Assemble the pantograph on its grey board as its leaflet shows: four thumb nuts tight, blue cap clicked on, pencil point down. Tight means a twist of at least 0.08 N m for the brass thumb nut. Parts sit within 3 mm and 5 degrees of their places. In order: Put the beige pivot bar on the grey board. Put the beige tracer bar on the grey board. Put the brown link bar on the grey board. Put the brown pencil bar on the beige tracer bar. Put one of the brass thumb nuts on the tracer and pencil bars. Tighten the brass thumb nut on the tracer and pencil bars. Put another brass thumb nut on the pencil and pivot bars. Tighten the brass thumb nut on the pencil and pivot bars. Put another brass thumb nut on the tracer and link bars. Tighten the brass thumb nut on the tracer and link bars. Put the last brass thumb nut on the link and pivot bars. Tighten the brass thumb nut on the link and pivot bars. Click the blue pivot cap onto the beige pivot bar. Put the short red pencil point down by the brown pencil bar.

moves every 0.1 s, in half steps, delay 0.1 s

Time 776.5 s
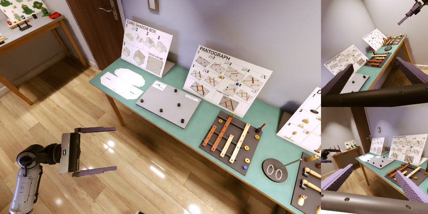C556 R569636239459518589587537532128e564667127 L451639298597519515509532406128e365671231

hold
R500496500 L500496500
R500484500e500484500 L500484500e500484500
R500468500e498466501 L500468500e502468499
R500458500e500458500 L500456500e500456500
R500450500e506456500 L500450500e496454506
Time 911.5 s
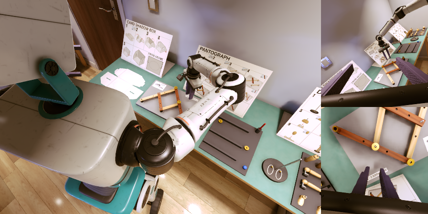C556 R537693396500600500459500591031e550598330 L403613391596519519512532406128e320646322

R566502424498438501500e548488426
R566502424498438501500e541490426
R564502425498438501500e536494423
R564502423498440501500e531494425
R566502424500440500500
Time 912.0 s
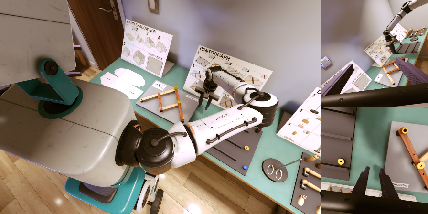C556 R555693375499600500414499552031e563596308 L403613392596519519512532406128e320646322

R566502424499438498500
R566502424497438499500
R566500424498438501500
R566502424500438500500
R564502425500438500500
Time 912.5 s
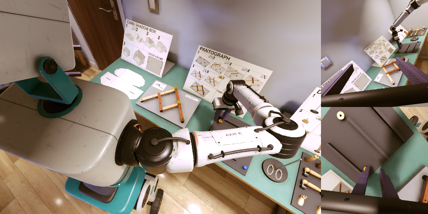C556 R576694351499600500401499489031e569595283 L403613392596519519512532406128e321646322

R564502425499438498500
R566502424499438498500
R566502424500438500500
R565502427500438500500
R560502431499442498500
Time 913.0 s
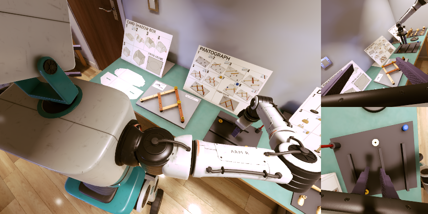C556 R592694332499600500420500440031e569596269 L403613391596519519512532406128e321646322

R553502437499448498500
R542502453500460500500
R529506467500472500500
R517512482497486499500
R506514492497496499500
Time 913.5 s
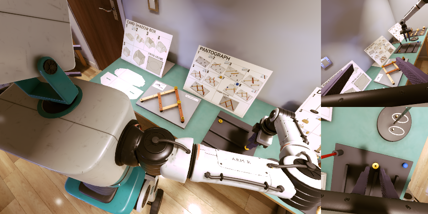C556 R604696318499600500449500414031e567596261 L403613392596519519512532406128e321646322

R500508500500498500500
hold
hold
R500512500499508498500
R500526500499516498500
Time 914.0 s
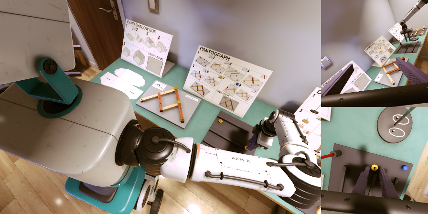C556 R604698318500600500448500414031e567596263 L403613391596519519512532406128e321645322

R498534501500520500500
R498536501500520500500
R497532499500512500500
R500522500502504499486
R502514499
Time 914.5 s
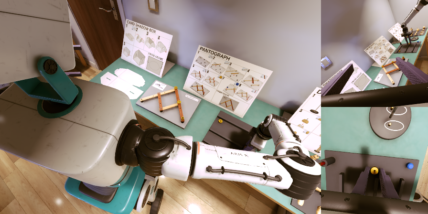C556 R604706318500600500437500422031e568598266 L403613392596519519512532406128e321645322

R500510500500500500500
hold
hold
hold
R497506499500500500492
hold
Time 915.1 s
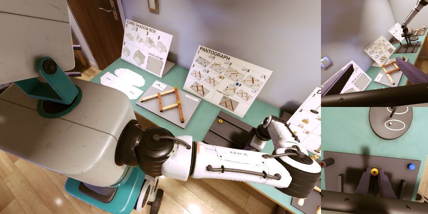C556 R604707318501600500437501422021e568598267 L403613391596519519512532406128e321645322

hold
R499490498
R498472501
R491452505500496500500
R482446508500488500500
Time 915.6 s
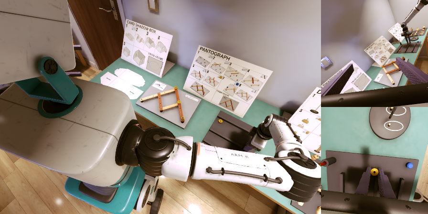C556 R603703318500600500438500422021e568597265 L404613392596519519512532406128e321646322

R464462518498478501500
R445480530498466501500
R425490543500454500500
R408492548501444502500
R401492551501440502500
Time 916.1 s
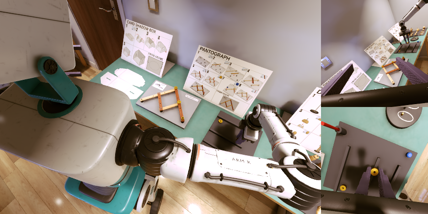C556 R588696326501600500465500406021e567596261 L404613392596519519512532406128e321646322

R401492553501440502500
R401492551498440501500
R399492551498440501500e508502550
R399492553501440502500e506500557
R401490553501440502500e503502562
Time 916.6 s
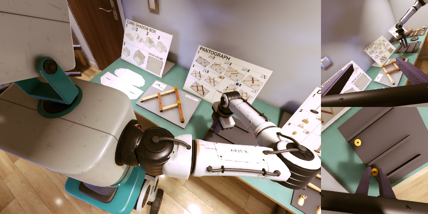C556 R560693341501600500524499403021e569597271 L403613392596519519512532406128e321645322

R401490551501440502500e500500571
R401492553501440502500
R401492553500440500500
R399492551500438500500
R399490553501438502500
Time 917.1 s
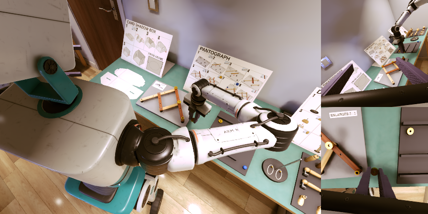C556 R533691355501600500574499433021e568597292 L404613392596519519512532406128e321645322

R401490553501440502500
R401492553501440502500e461496594
R401492553500442500500
R407490551500444500500
R417494543501450502500
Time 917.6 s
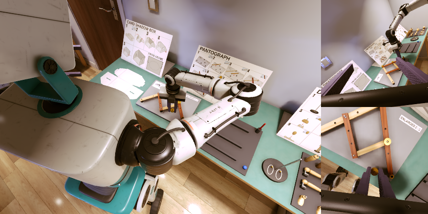C556 R505688370501600499599499485021e558598319 L403613392596519519512532406128e321645322

R437502533501462502500
R455512523503474501500
R475526512503484501500
R491534505
R498524501
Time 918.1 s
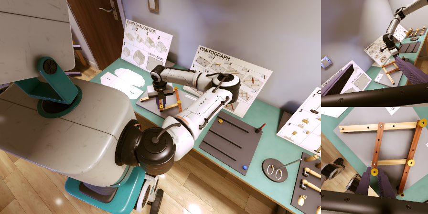C556 R492692377500600500599500513021e547601332 L403613392596519519512532406128e321645322

hold
hold
hold
R501500502500494500500
R500502506500486500500
R499504509500476500500
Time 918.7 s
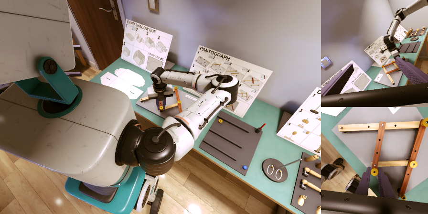C556 R492694377500600500599500515021e547602332 L403613392596519519512532406128e321646322

R497506511500470500500e492494509
R497506511500470500500
R497504511500474500500
R497504505500484500500
R501504502500494500500
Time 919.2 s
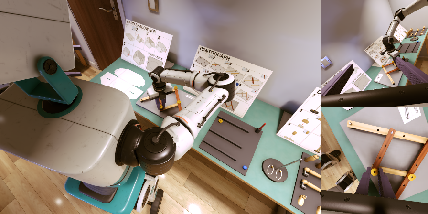C556 R491695380500600500592500540021e545602334 L403613392596519519512532406128e321646322

R501506502500498500500
R500510500
R500510500
R500508500
R500504500
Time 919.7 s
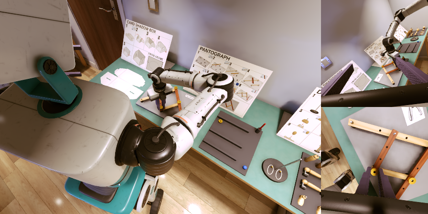C556 R491697380500600500591500542021e544603335 L403613392596519519512532406128e321646322

hold
hold
R500502500500518500500
R500504500500542500500
R500504500500572500500
R500504500500596500500e501508497
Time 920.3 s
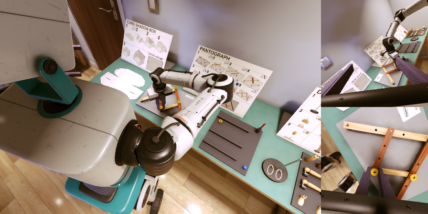C556 R491697380500600500596500528021e544604335 L403613391596519519512532406128e321646322

R500504500500608500500
R500504500500610500500
R500504500500608500500
R500504500500608500500e499508498
R500504500500610500500
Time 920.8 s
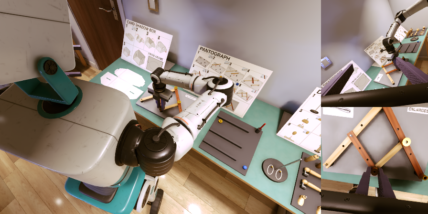C556 R491697380500600500576500436021e545607333 L403613391596519519512532406128e321646322

R498504501500610500500
R501504502500610500500
R501504502500610500500e501512496
R501504502500608500500
R501504502500608500500
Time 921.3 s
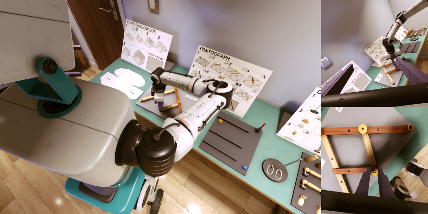C556 R491698380500600500472500404021e545610332 L403613391596519519512532406128e321645322

R501504502501610502500e504512492
R501504502502610499500
R501504502500610500500
R501504502500610500500
R501504502500608500500e500514494
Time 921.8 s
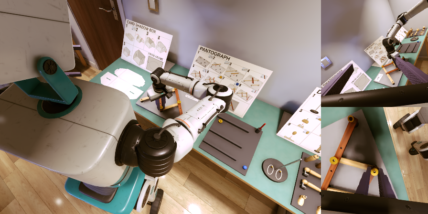C556 R491698380500600500406500465021e545613331 L403613391596519519512532406128e321646322

R501504502500608500500
R500504500500610500500
R500504500503610501500e501516491
R500504500503610501500
R501504502500608500500
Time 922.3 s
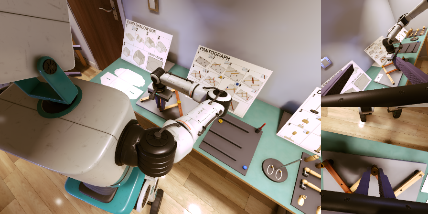C556 R491698380500600501430500571021e545618329 L403613391596519519512532406128e321645322

R500504500500608500500
R500504500501606502510e499516492
R500504500501586502508
R500504500500562500500
R501502502500534500500
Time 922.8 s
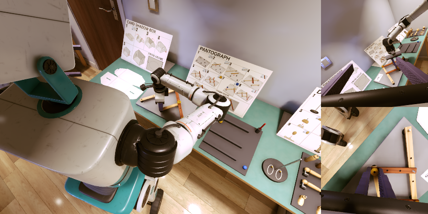C556 R491698380500600500508500600031e544622328 L403613391596519519512532406128e321645322

hold
R500500500
hold
hold
hold
R500500500500456500500
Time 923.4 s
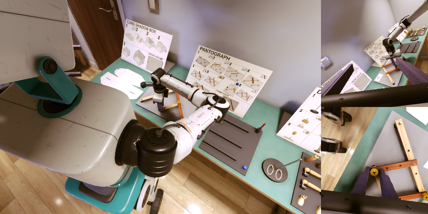C556 R491698380500600500523500597029e544623327 L403613392596519519512532406128e321645322

R500500500500412500500
R500500500500396500500e505478509
R500500500500392500500
R500498500500392500500
R500500500500392500500
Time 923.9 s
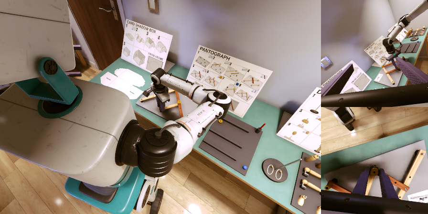C556 R491698381500600500434500575029e545619329 L403613392596519519512532406128e320646322

R500500500500392500500e501480508
R500500500500392500500
R500500500500392500500
R500500500500394500500
R500500500500394500500e499480509
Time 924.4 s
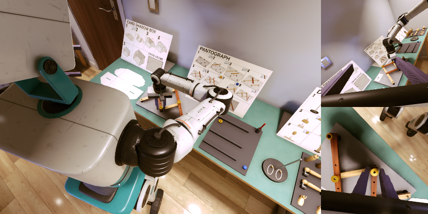C556 R491698380500600500400500491029e545615330 L403613392596519519512532406128e321646322

R500500500500392500500
R500500500500392500500
R500500500499392498500
R501498502500392500500
R500500500500392500500e500482506
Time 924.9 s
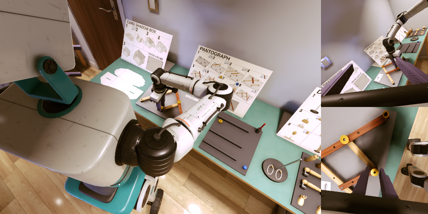C556 R491698381500600500458500409029e545611332 L403613392596519519512532406128e321645322

R499502498500392500500
R500500500500392500500
R500500500500392500500
R500500500500392500500e499486504
R500500500500392500500
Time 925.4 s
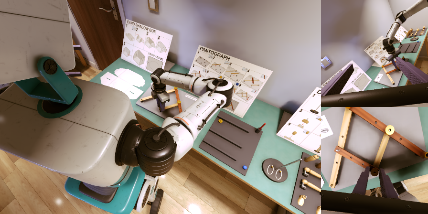C556 R491698380500600500566500424029e544607334 L404613391596519519512532406128e321646322

R501498502500392500500
R500500500500394500500
R500500500500398500487e497488505
R500500500500416500500
R500500500501438502500
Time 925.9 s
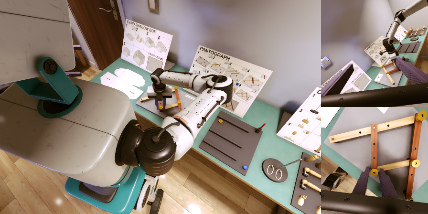C556 R491698380501600500600499504029e544605334 L403613392596519519512532406128e321646322

R500500500501468502500
R500500500500494500500
R500500500499518498500
R500500500500540500500
R500500500500570500492e500500500
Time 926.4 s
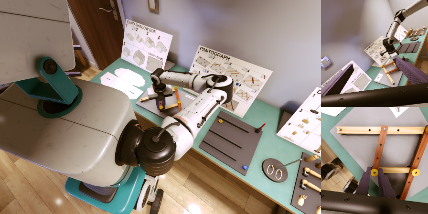C556 R491698380500600500599500514022e544604334 L403613392596519519512532406128e321646322

R500500500500596500500
R500500500500606500500
R500500500500608500500
R500500500500608500500e499510498
R500500500500608500500
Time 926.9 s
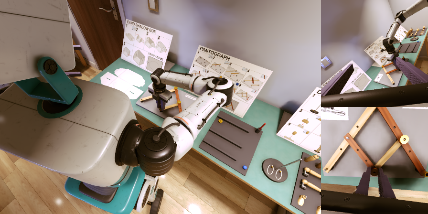C556 R491698380500600500562500422021e545607333 L404613391596519519512532406128e321646322

R500500500500608500500
R500500500500608500500e503508495
R500500500500608500500
R500500500500608500500
R500500500500608500500
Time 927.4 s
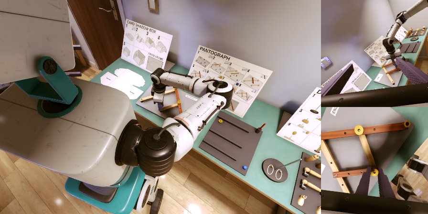C556 R491698380500600500474500404021e545610333 L403613392596519519512532406128e321645322

R500500500500608500500e501510496
R501500502500608500500
R501500502500608500500
R501500502500608500500e502514493
R501500502502608499500
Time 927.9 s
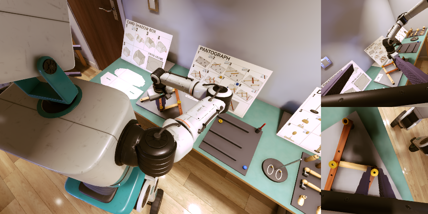C556 R491698380500600499403500474021e545614331 L403613391596519519512532406128e321645322

R501500502502608499500
R501502502502608499500e500512494
R501502502500608500500
R501500502500608500500
R501500502502608499500e500516494
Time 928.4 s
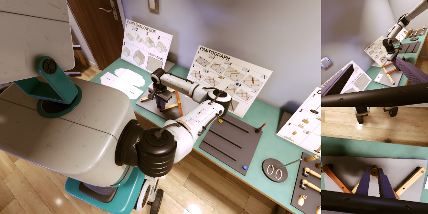C556 R491698380500600499437500578021e544619329 L403613391596519519512532406128e321645322

R501500502502608499500
R501500502502608499500
R501500502502604499510e498514492
R501500502500584500508
R500500500500560500500
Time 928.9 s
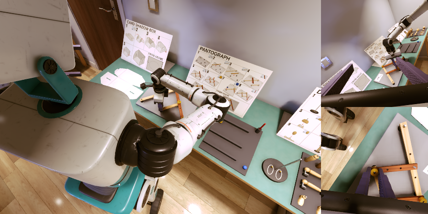C556 R491698380500600500522500598021e544623328 L403613391596519519512532406128e321645322

R500500500502532499500
R499502498
hold
hold
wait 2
R500500500500468500500
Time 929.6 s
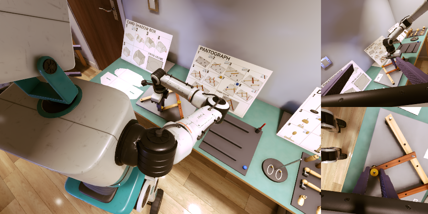C556 R491698380500600501541500591029e544624327 L403613392596519519512532406128e321645322

R500500500500434500500
R500500500500412500500e503480510
R500500500500400500500
R500498500500394500500
R500498500500392500500
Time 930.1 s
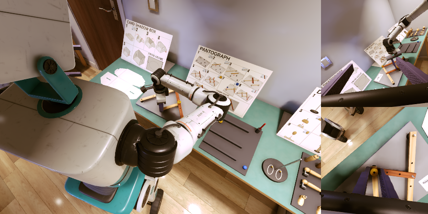C556 R491699380500600501479499598029e544621328 L403613392596519519512532406128e321645322

R500500500500392500500e501480510
R500500500500392500500
R500500500500392500500
R502500499499392498500
R500500500499392498500e499480509
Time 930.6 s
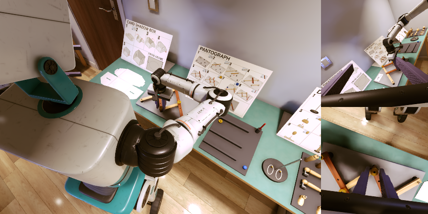C556 R491698380500600500405499531029e545616330 L403613392596519519512532406128e320646322

R498500501500392500500
R500500500500392500500
R500500500500392500500
R500498500500392500500e499480509
R500500500500392500500
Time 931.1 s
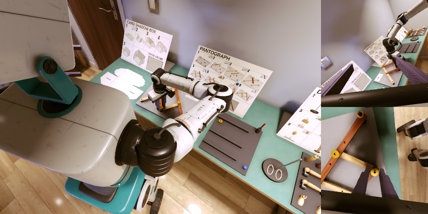C556 R491698380500600500426500433029e545612331 L403613392596519519512532406128e321645322

R500498500500392500500
R500500500500394500500
R500500500500394500500
R500500500500392500500e498482507
R500500500500392500500
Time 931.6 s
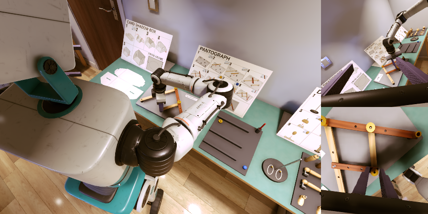C556 R491698380500600500530500405029e545607333 L403613392596519519512532406128e321645322

R501500502500392500500
R500500500500392500500
R500498500500392500500
R500498500500392500500e497488505
R500500500500396500487
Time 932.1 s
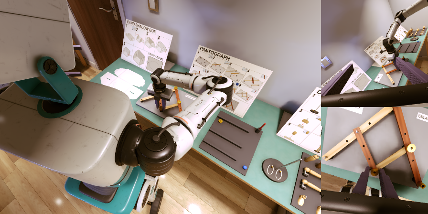C556 R491698380500600500598500478029e544605334 L403613392596519519512532406128e321645322

R500500500500416500500
R500500500501440502500
R500500500500468500500
R500500500500494500500
R501500502500518500491e499494503
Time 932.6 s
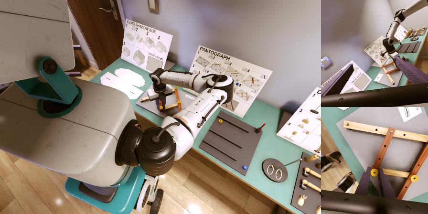C556 R491698380500600500593500535022e544604335 L403613391596519519512532406128e321645322

R500500500500542500500
R500500500500572500500
R500500500500596500500
R500500500500604500500
R500500500500608500500e501506497
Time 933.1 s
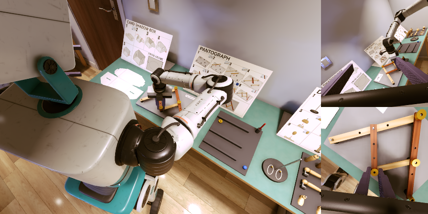C556 R491698380500600500599500484022e544605334 L403613392596519519512532406128e321645322

R500500500500608500500
R500500500500608500500
R500500500500608500500
R500500500500608500500e499510498
R500500500500608500500
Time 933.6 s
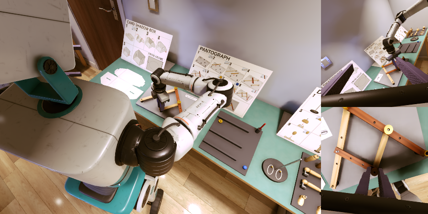C556 R491698380500600500536500407022e545608333 L403613391596519519512532406128e321645322

R500500500500608500500
R500500500500608500500e499508498
R500500500500608500500
R500500500500608500500
R501500502500608500500
